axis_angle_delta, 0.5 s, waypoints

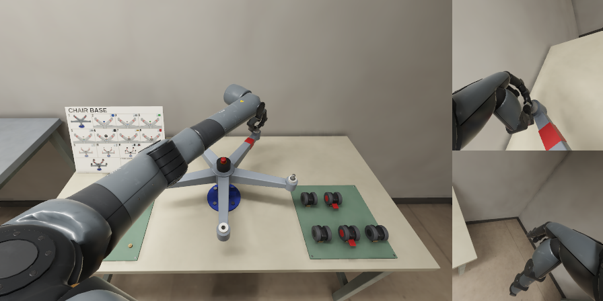R 497 -578 372, 0 -1 -100, 82 -57 0, 96, tips 17 -13 122, 29 106 123, 6 107 125, -18 107 121. L 804 181 208, 7 -3 -100, -95 31 -8, 0, tips 17 -34 107, 25 -54 108, 6 -45 64, -14 -43 56. Base. Head 23 43. Camera 124 32 716, 67 28 -68, 39 -92 0

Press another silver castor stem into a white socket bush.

right position: 0.2 0.0 -0.1; rotation: -0.14 0.99 -0.01 0.1
left position: -0.1 0.1 -1.4; rotation: 0.16 0.98 0.07 0.4; gripper: 0.0; thumb: 0.2 -0.6 -0.2; index: 0.0 0.8 -0.4; middle: 0.0 0.0 0.1; ring: 0.0 0.0 0.0
base: 0.0 0.0 0.0
